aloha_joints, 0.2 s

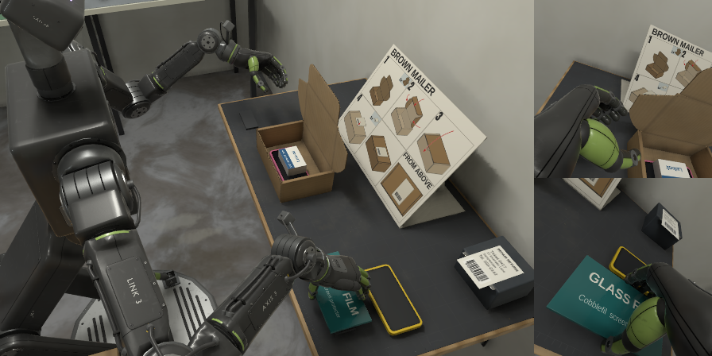R joints 4 76 -16 118 46 -58 47, 433 -389 46, 1 1 -100, 99 -12 1, 86, tips 15 -2 124, 21 99 126, 4 98 125, -13 98 121, -27 92 108. L joints 24 31 -1 103 62 -66 45, 558 204 164, 17 -83 -53, -98 -21 2, 52, tips 15 -13 125, 21 -80 125, 4 -80 126, -13 -81 122, -27 -83 109. Torso joints 388. Base. Camera 98 -791 897, 28 64 -71, 92 -40 0
[0.425, 0.535, -0.018, 1.797, 1.086, -1.147, 0.793, 0.54, 0.015, -0.013, 0.125, 0.021, -0.080, 0.125, 0.004, -0.080, 0.126, -0.013, -0.081, 0.122, -0.027, -0.083, 0.109, 0.070, 1.328, -0.277, 2.064, 0.805, -1.014, 0.817, 0.90, 0.015, -0.002, 0.124, 0.021, 0.099, 0.126, 0.004, 0.098, 0.125, -0.013, 0.098, 0.121, -0.027, 0.092, 0.108, 0.388, 0.000, 0.000, 0.000]

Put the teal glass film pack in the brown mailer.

[0.425, 0.535, -0.018, 1.796, 1.087, -1.147, 0.793, 0.55, 0.015, -0.013, 0.124, 0.021, -0.080, 0.125, 0.004, -0.080, 0.126, -0.013, -0.081, 0.122, -0.027, -0.083, 0.109, 0.269, 1.159, -0.361, 2.130, 0.732, -1.255, 0.825, 0.74, 0.014, 0.013, 0.125, 0.021, 0.093, 0.127, 0.004, 0.095, 0.125, -0.012, 0.093, 0.122, -0.028, 0.095, 0.107, 0.388, 0.000, 0.000, 0.000]
